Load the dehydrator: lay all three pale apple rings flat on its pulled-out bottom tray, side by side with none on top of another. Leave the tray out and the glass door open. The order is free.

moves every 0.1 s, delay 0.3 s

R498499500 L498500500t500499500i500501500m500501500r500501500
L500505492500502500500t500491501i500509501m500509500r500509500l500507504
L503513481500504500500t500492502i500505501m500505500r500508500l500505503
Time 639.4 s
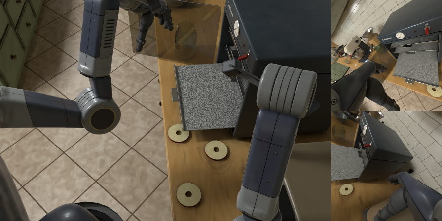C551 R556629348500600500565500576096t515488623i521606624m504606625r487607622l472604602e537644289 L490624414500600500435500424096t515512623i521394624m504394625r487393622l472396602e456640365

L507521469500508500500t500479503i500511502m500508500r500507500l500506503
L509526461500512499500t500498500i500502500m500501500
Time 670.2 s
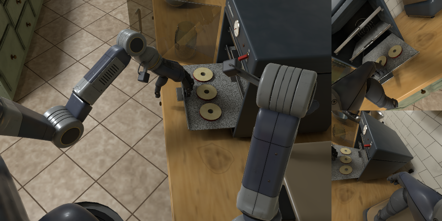C551 R556629349500600500565500576096t515488623i521606624m504606625r487607622l472604602e537644289 L502685419501600500400501492083t515502624i521404625m504404625r488404622l472404607e424669373

L494500499
L496500499i500501501m500501501
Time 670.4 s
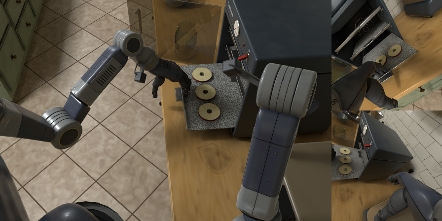C551 R556629349500600500565500576096t515488623i521606624m504606625r487607622l472604602e537644289 L500685419501600500400501492084t515502624i521403625m504403625r488404622l472404607e423670373

L497499500i500501501
hold
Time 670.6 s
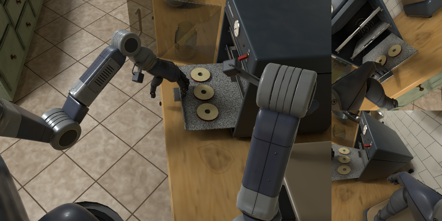C551 R556629349500600500565500576096t515488623i521606624m504606625r487607622l472604602e537644289 L499685418501600500400501492084t515502624i521404625m504403625r488404622l472404607e423670372

Li500502500m501502500
hold
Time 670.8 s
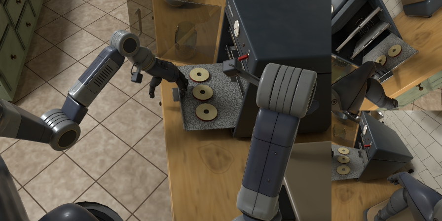C551 R556629349500600500565500576096t515488623i521606624m504606625r487607622l472604602e537644289 L498685418501600500400501492084t515502624i521403625m504403625r488404622l472404607e423670372

L499498499
L499492499
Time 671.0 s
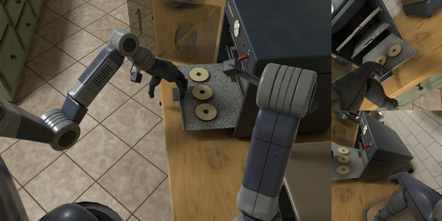C551 R556629349500600500565500576096t515488623i521606624m504606625r487607622l472604602e537644289 L498685419501600500400501492083t515502624i521404626m504404626r488404622l472404607e423670372

L500483500m500501500
L498470500m499500500
L495460499i500499500m499499500
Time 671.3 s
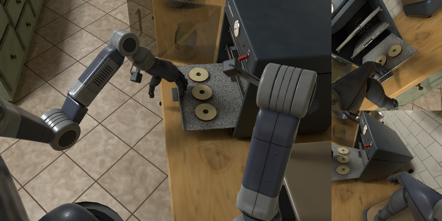C551 R556629349500600500565500576096t515488623i521606624m504606625r487607622l472604602e537644289 L498684418501600500400501492082t515502624i521405626m505404626r488404622l472404607e423670373

L489454499
L484453499
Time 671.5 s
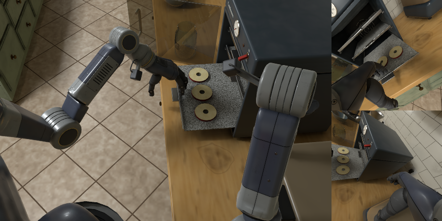C551 R556629349500600500565500576096t515488623i521606624m504606625r487607622l472604602e537644289 L498679419501600500400501492082t515502624i521405626m505405626r488404622l472404607e425668375

L482460499
L483471498
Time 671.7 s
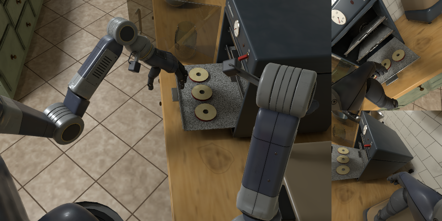C551 R556629349500600500565500576096t515488623i521606624m504606625r487607622l472604602e537644289 L497670418501600500400501492083t515502624i521404626m504405626r488404622l472404607e427665378

L489484499
hold
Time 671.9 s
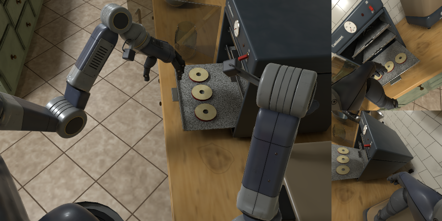C551 R556629349500600500565500576096t515488623i521606624m504606625r487607622l472604602e537644289 L493660418501600500400501492083t515502624i521404626m504404626r488404622l472404607e429662381

hold
hold
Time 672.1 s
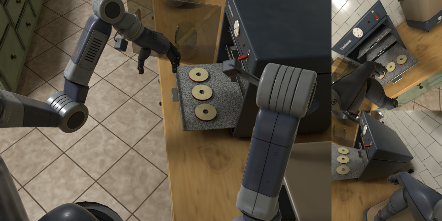C551 R556629349500600500565500576096t515488623i521606624m504606625r487607622l472604602e537644289 L490654418502600500400502492083t515502624i521404626m504404626r488404622l472404607e429660382

hold
hold
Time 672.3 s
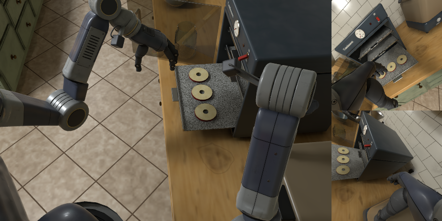C551 R556629349500600500565500576096t515488623i521606624m504606625r487607622l472604602e537644289 L490654418501600500400501492083t515502624i521404626m504404626r488404622l472404607e429660382

hold
hold
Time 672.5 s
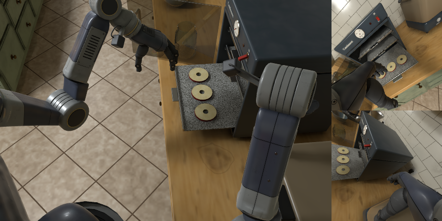C551 R556629349500600500565500576096t515488623i521606624m504606625r487607622l472604602e537644289 L490654418501600500400501492083t515502624i521404626m504404626r488404622l472404607e429660382

hold
hold
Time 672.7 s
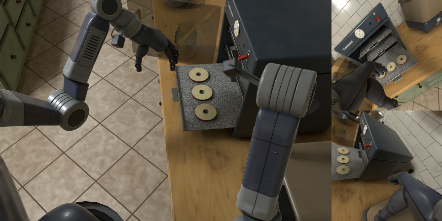C551 R556629349500600500565500576096t515488623i521606624m504606625r487607622l472604602e537644289 L490654418501600500400501492083t515502624i521404626m504404626r488404622l472404607e429660382

hold
hold
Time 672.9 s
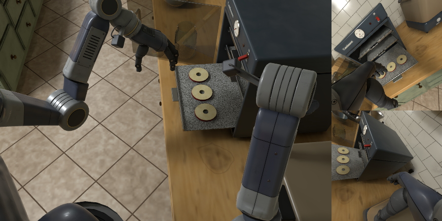C551 R556629349500600500565500576096t515488623i521606624m504606625r487607622l472604602e537644289 L490654418501600500400501492083t515502624i521404626m504404626r488404622l472404607e429660382

hold
hold
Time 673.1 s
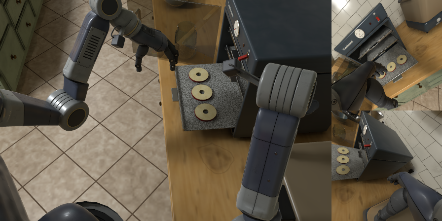C551 R556629349500600500565500576096t515488623i521606624m504606625r487607622l472604602e537644289 L490654418501600500400501492083t515502624i521404626m504404626r488404622l472404607e429660382

done
